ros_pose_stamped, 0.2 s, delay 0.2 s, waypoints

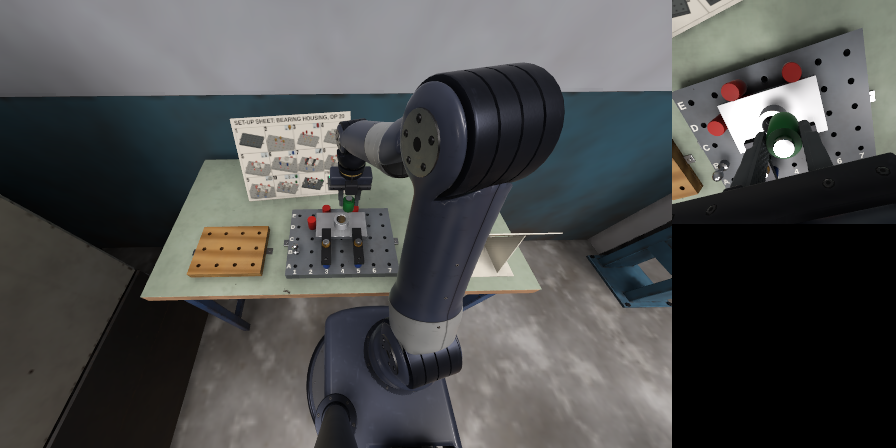R 459 102 168, 0 0 -100, -1 -100 0, 35. Base. Head -1 55. Camera 13 152 694, 57 -1 -82, -2 -100 0
pose: {position: {x: 0.4585, y: 0.1024, z: 0.1676}, orientation: {x: -1.000, y: 0.005, z: 0.002, w: 0.002}}
gripper: {position: 0.0352}
base: {forward: 0.0000, left: 0.0000, turn_left: 0.000}
head: {pan: -0.023, tilt: 0.967}

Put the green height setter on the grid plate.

pose: {position: {x: 0.4931, y: 0.0127, z: 0.1604}, orientation: {x: -1.000, y: 0.008, z: 0.002, w: -0.002}}
gripper: {position: 0.0004}
base: {forward: 0.0000, left: 0.0001, turn_left: 0.000}
